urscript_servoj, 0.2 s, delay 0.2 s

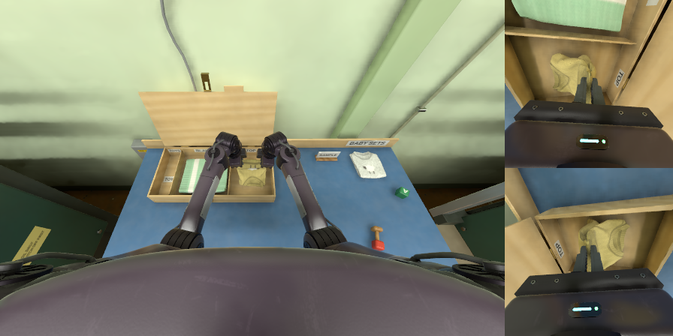R joints 18 -6 -12 76 -17 -78 -57, 581 -49 126, 26 16 -95, -97 5 -25, 7. L joints 17 -8 -11 77 -11 -78 -66, 582 54 126, 26 -17 -95, 97 4 26, 8. Torso joints 888. Base. Head 0 57. Camera 126 0 786, 54 0 -84, 0 -100 0
servoj([0.3153, -0.1093, -0.2127, 1.3338, -0.3042, -1.3555, -1.0031]) # right
rq_move(240) # right
servoj([0.2999, -0.1378, -0.1843, 1.3455, -0.1944, -1.3639, -1.1502]) # left
rq_move(237) # left
set_torso([0.888])
set_base([0.000, 0.000, 0.0000])
set_head([-0.0006, 1.0000])

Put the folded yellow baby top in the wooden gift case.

servoj([0.4080, -0.1084, -0.2119, 1.1459, -0.2894, -1.2627, -1.0166]) # right
rq_move(245) # right
servoj([0.3862, -0.1376, -0.1729, 1.1653, -0.1903, -1.2684, -1.1594]) # left
rq_move(238) # left
set_base([0.000, 0.000, -0.0001])
